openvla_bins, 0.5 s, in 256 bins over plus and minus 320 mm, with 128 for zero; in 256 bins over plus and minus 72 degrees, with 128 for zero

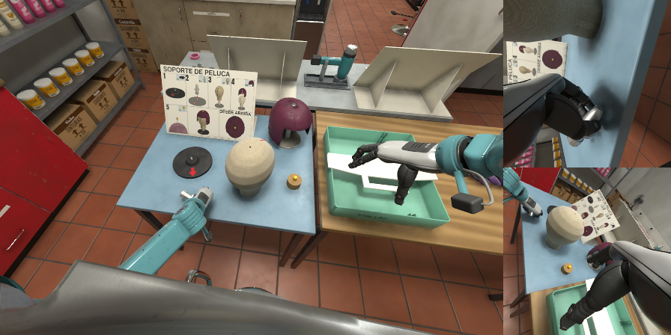R 276 29 455, 0 59 81, -57 -67 48, 96, tips 15 -12 123, 21 106 124, 4 106 125. L -200 129 759, -48 30 82, -45 72 -52, 18, tips 16 -30 124, 22 -63 125, 4 -63 125. Base. Head 10 54. Camera 710, 0 -59 -81

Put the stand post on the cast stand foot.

128 128 128 128 128 128 255 128 128 128 128 128 128 128 128 128 128 120 117 128 128 128 9 128 128 128 128 128 128 128 128 128 128 128 128 128 128
